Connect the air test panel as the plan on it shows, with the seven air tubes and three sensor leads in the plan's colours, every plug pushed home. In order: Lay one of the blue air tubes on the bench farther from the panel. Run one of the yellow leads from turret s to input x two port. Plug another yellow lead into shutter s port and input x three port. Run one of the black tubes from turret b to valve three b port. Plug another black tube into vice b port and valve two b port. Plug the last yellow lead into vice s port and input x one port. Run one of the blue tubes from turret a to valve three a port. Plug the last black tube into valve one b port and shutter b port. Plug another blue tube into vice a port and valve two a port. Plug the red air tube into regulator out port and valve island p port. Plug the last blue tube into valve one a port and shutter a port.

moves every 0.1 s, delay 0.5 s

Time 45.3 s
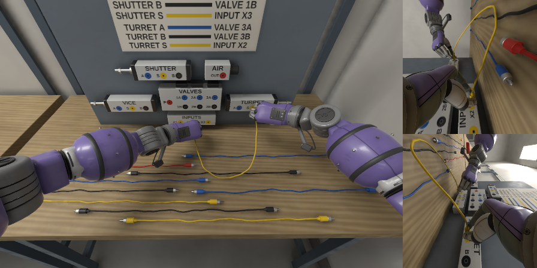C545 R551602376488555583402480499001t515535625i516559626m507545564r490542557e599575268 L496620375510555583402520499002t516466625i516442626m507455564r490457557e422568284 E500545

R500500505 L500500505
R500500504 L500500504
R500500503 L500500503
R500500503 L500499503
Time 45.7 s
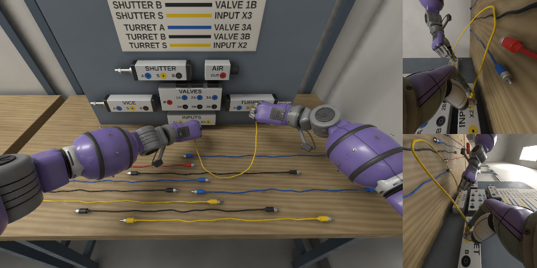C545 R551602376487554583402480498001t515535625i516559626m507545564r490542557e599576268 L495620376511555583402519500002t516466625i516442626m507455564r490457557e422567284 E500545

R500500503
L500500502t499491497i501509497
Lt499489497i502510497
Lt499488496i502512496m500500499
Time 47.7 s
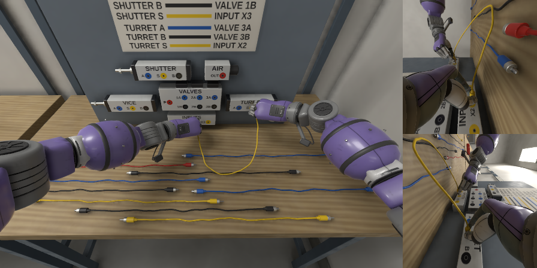C545 R551602381485555583402480496000t514537624i517558626m507545563r490543556e594575273 L496620380513555583402520502000t519462623i516442626m507455563r490457556e426563289 E500545

R501501509 L499501508
R502501510 L498502508t488480491
hold
Lt484481491
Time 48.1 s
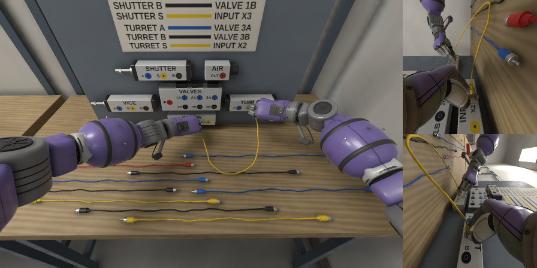C545 R551603382485555582402480496000t515537624i517558626m507546563r490543556e594575274 L495619382512555583402520501000t526458621i516443626m507455563r490457556e428562290 E500545

hold
Lt482481491i506532483
Lt481483492i506530484
L498502503t479487494i505527487
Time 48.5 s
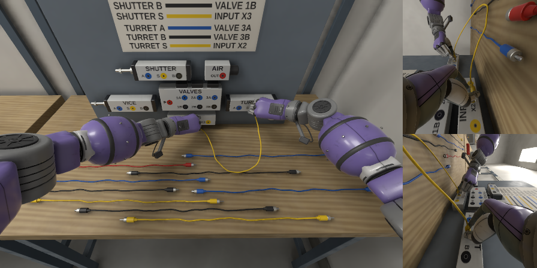C545 R551603383485555582402480496000t515538624i517559626m507546563r490543556e592575275 L495619384512555583402520501000t532456621i516444626m507455563r490457556e429562292 E500545

L499502501t479489495i505525488
L499502497t478490496i504523490
L500502495t480489496i504522490
L501501493t482488496i504521491
L501501492t486486495i503520492
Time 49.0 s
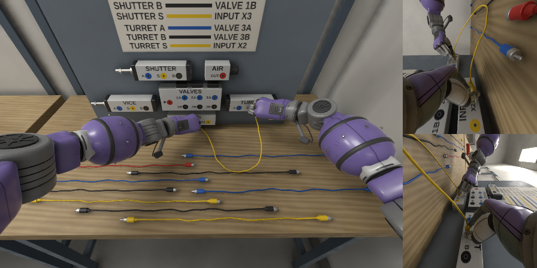C545 R551603383485555582402480496000t515538624i517559626m507546563r490543556e592575275 L495619384512555583402520501000t532456621i516443626m507455563r490457556e430562292 E500545

L501502491t495487495i502517494
L501501491t504491497i501511496
L501501493t511494499i500506498
L501501495t507497500i501502499m500500501r500500501
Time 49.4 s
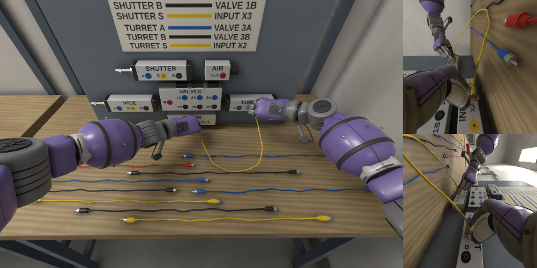C545 R551602383485555582402480496000t515538624i517559626m507546563r490543556e593575275 L494620382512555583402520501000t526461623i516443626m507455563r490457556e427563290 E500545

Lt504496499i500503499
Lt503502502i499497502m499501512r500503510
Lt502499502i499499502
Lt503498501
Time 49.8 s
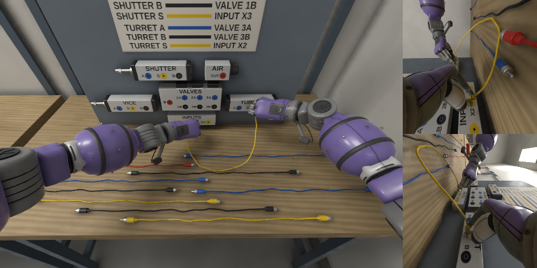C545 R551602383485555582402480496000t515538623i517559626m507546563r490543556e593575275 L495619377512555583402520501000t509461622i517450624m507455563r490457556e423566287 E500545

R500502502500500500500 Lt501495500m500500502
Lt501495498i501506498
Lt502491497i502510497m500500497r500500497
Lt502489496i502512496
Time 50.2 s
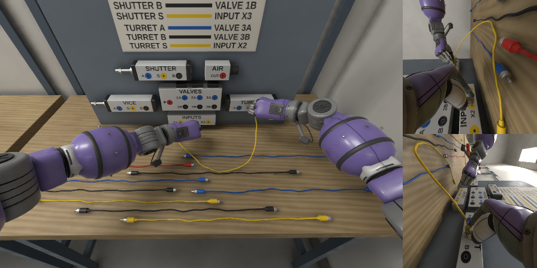C545 R551602383485555582402480496000t515538623i517559626m507546563r490543556e593575275 L495619375512555583402520501000t512461623i517450624m507456566r490458559e422567285 E500545

Lm500500497r500500497
Lt501492497i501508497m501500497r500500497
Lt501496499i501502499m501500497
Lt501497499i501500500m500500497r500499498
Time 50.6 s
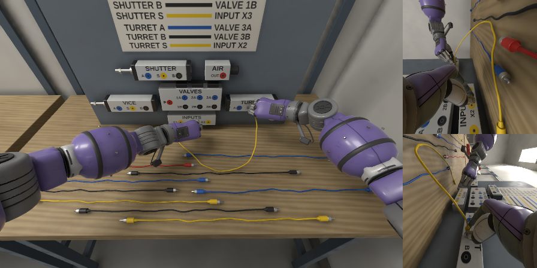C545 R551603382485555582402480495000t515538623i517559626m507546563r490543556e593575274 L495619375512555583402520501000t514460625i517448626m506457574r490460566e422567285 E500545

Lt501497499i500499500m500500501r500499501
Li500498500m500500503r500500503
Li500499500
Lm500500502r500500502
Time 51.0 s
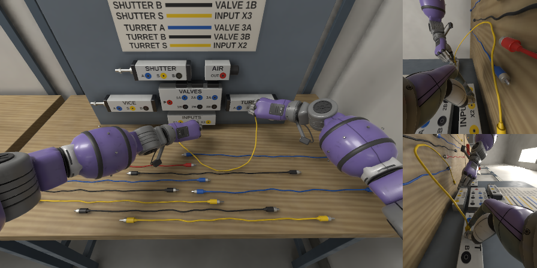C545 R551603382485555582402479495000t515538623i517559626m507546563r490543556e593575274 L495619375512555583402520501000t514460624i517450625m506456571r490460563e422567285 E500545

Lr500500501
hold
Lm500500501
hold
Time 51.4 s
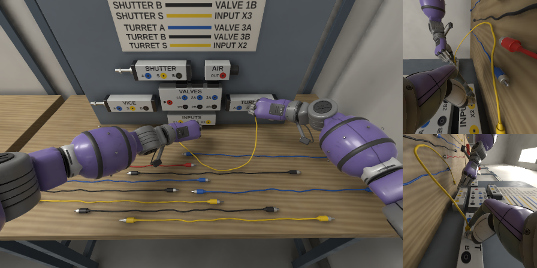C545 R551603382485555582402479495000t515538623i517559626m507546563r490543556e593575274 L495619375512555583402520501000t514462625i517450625m507456570r490459562e422567285 E500545

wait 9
Li500498500
Lt500497499
hold
hold
hold
Li500499500
Lm500500499
Rt505528487i505469484
hold
hold
hold
hold
hold
Li500498500
hold
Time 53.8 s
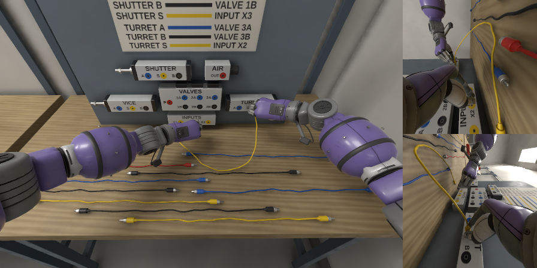C545 R551603382485555582402479495000t515538624i517559626m507546563r490543556e593575274 L495619375512555583402520501000t514462625i518451625m507456572r490460564e422567285 E500545

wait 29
Rt506529486
Li500498500
hold
hold
hold
hold
hold
hold
hold
hold
hold
hold
L501501493500497501500
L501501485499494502500t500500499i500494501
L499501481499492502500t500507500i499488502m500500502r500500501
L497499484499489502500t500511499i498480502r500500502
L492498490499487504500i497484501
L488497494499485504500i498492499
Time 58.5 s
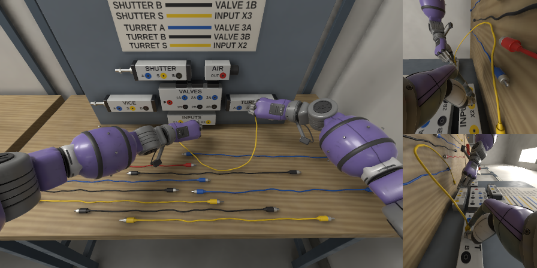C545 R551602382485555582402480495000t515538624i517559626m507546563r490543556e593575274 L495619375512555583402520501000t514462625i518451625m507456572r490460564e422567285 E500545

L485497499499483504500t501501500i499499498
L483498501499481505500
L483496502499481505500
L484496502499481505500t500499501
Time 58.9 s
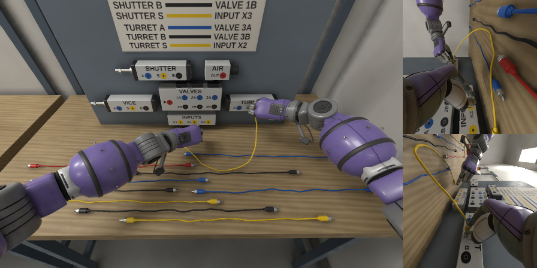C545 R551602382485555582402480495000t515538624i517559626m507546563r490543556e593575274 L495619368501556583402517490003t514468624i517441627m507457573r490460565e420579275 E500545

L486499504498483504500
L488503507498485504500
L492509513499487504500
L496514518500489503500
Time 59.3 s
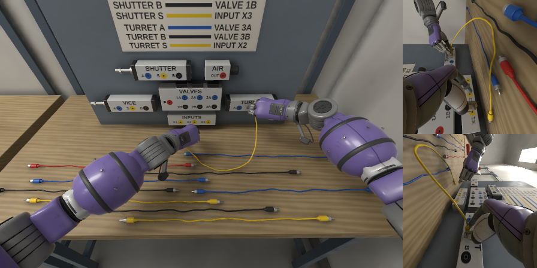C545 R551602382485555582402480495000t515538624i517559626m507546563r490543556e593575274 L487618366478557579406511467012t515472624i516434626m507456574r490460566e425589267 E500545

L499515517500493502500t500499500
L500513514500496501500
L501507509500498501500
L501503504
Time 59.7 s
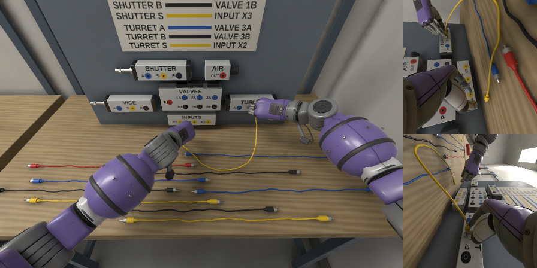C545 R551602382485555582402480495000t515538624i517559626m507546563r490543556e593575274 L480617367456557569417504444011t515472625i516434625m507456574r490460566e432593266 E500545

hold
hold
hold
hold
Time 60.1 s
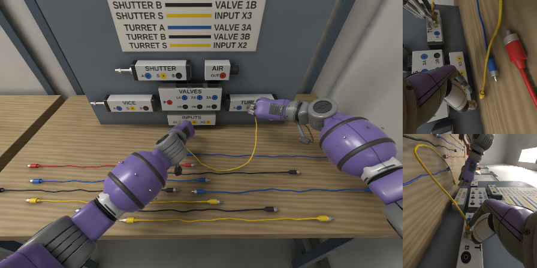C545 R551602382485555582402479495000t515538624i517559626m507546563r490543556e593575274 L478623374446556563424501435010t515471625i516434625m507456574r490460566e441594269 E500545

L500501501
L500502502
hold
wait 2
L500504500500502499500
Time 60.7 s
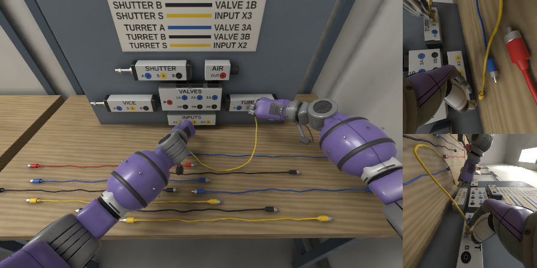C545 R551602382485555582402479495000t515538624i517559626m507546563r490543556e593575274 L478623374446555563425501434010t515471625i516434625m507456574r490460566e442594269 E500545

L499507500500504499500
L498511500
L499513500500503500500
L500512500
L499509501
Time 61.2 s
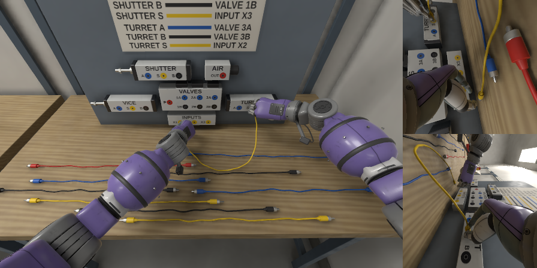C545 R551602382485555582402479495000t515538624i517559626m507546563r490543556e593575274 L478624375446555563425501434010t515471625i516434625m507456574r490460566e442594269 E500545

L501505501
hold
hold
Lt501500500
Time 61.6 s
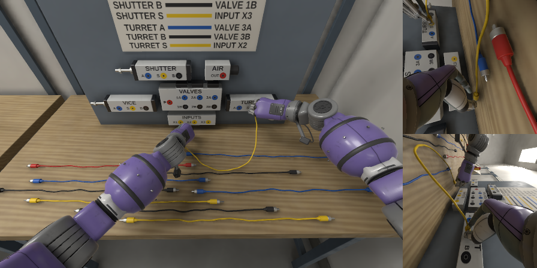C545 R551602382485555582402479495000t515538624i517559626m507546563r490543556e593575274 L478628374449556565422502438010t515471625i516434625m507456574r490460566e441594268 E500545

Lt501497500i500501500
Lt501494500i500503500
Li500504500
Lt501494500i500504500
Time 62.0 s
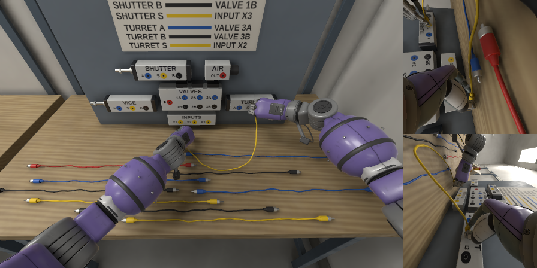C545 R551602382485555582402480495000t515538624i517559626m507546563r490543556e593575274 L478630375450556566421502438010t514471625i515434625m507456574r490460566e441594268 E500545

Lt501494500i501505500
Lt501494500i501506500
Lt501498500i501504500
Lt501494498i501507498r500500499
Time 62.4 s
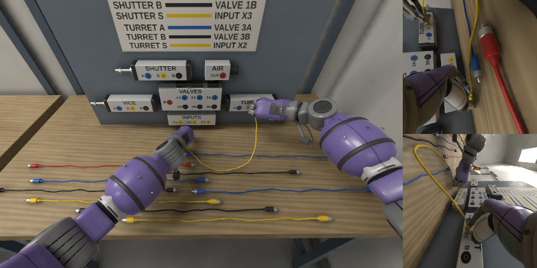C545 R551602382485555582402479495000t515538624i517559626m507546563r490543556e593575274 L478630375450556566421502438009t514470625i515434625m507456574r490460566e441594268 E500545

Lt502488495i502512495m500500497r500500497
Lt502484494i503516494
Lm500500497r500500497
Lm500500497r500500497
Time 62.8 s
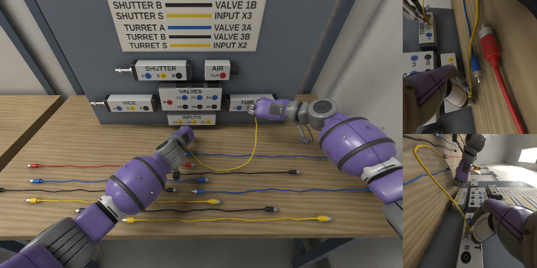C545 R551602382485555582402479495000t515538624i517559626m507546563r490543556e593575274 L478630375450556566421502438001t514463625i515438626m507456574r490460566e441594268 E500545

Lm500500497
Lm500500497r500500497
hold
Rt504522491i504476490 Lm500500497r500499497
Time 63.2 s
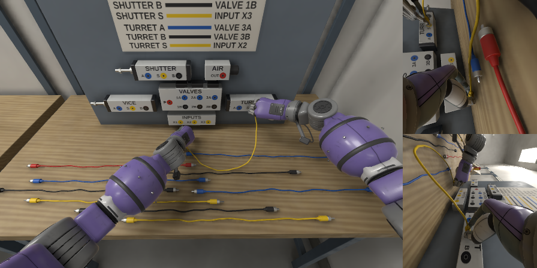C545 R551602382485555582402479495000t515538624i517559626m507546563r490543556e593575274 L478630375450556566421502438000t515462624i516439626m507456572r490460564e441594268 E500545

R500501502t501508497i501492497
R500500500t500499500i501500500
Rt500499500i501501500 Lm500499497r500499498
R500500499t500499500i500501500
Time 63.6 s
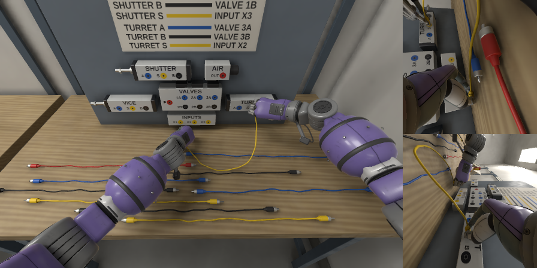C545 R551602382485555582402479495000t515538624i517559626m507546563r490543556e593575274 L478630375450556566421502438000t515462624i516439626m507456568r490460560e441594268 E500545

R501496493t500498500i500502500 L499502500
R503492486t500495500i499504500m500500502r500499502
R504489477t500495500i499503499m500497504r500499505
R503487471m500499504r500497506 L500501499
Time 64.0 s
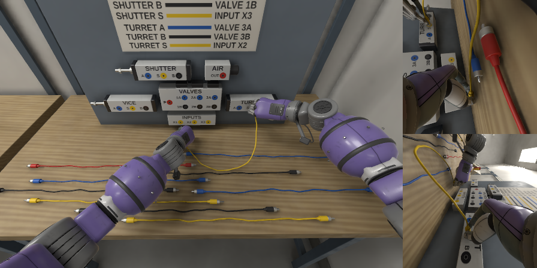C545 R551602382485555582402480496001t515536624i516560626m507546562r490543556e593575273 L478630375450556566421502438000t515462624i516439626m507456565r490459557e441594268 E500545

R502487464m499499507r500498506 L501496495499502500500
R501488458m499500505r500499505e532488467 L502489489500505499500
R500489453i500499500m500500503r500500504 L503481484501508498500t502487496i501514496r500499500
R500489451m500500502 L504478481501509498500t502492497i500509497
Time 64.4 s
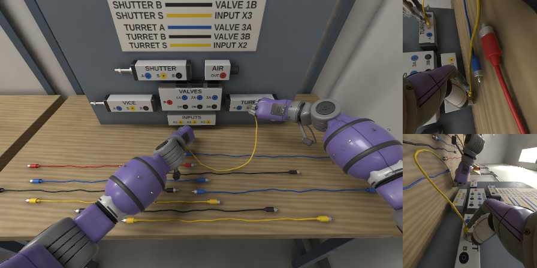C545 R552601379485555582402480496006t515533624i516563626m507546563r490543556e596575270 L478630374450556566421502439000t515462624i516439626m507455563r490458556e441594268 E500545

R501490454m500500502 L506476479501511497500t501493498
R502492460m500500502 L509478479501513496500t502491497i502510497
R507494468m500500502 L513484483501516495500t502489496i502511496
R512495476m500500502 L516491488502517495500t502487496i502512496
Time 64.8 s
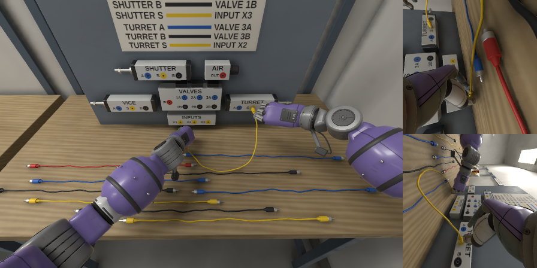C545 R553595364485555582402480496009t515530624i515565625m506543570r490540564e609572258 L478627372452556567419502441000t515462624i517439626m507455563r490458556e438594266 E500545

R515497487 L518496492502518495500t502486495i502514495
R514499495e505492490 L519497494502518495500t502484495i502515495
R509501500 L518500498501518495500
L516503504501517495500
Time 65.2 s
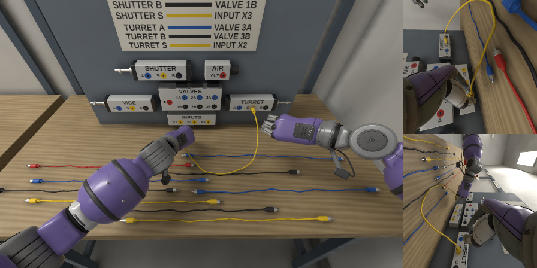C545 R553591344485555582402480496009t515530624i515564625m506543572r490540566e620563244 L482618364466557575411506455000t515463625i516440626m507455563r490457556e426593263 E500545

L510508516501513496500
L504511527500508497500
L501509530500504499500
L500506527500502499500
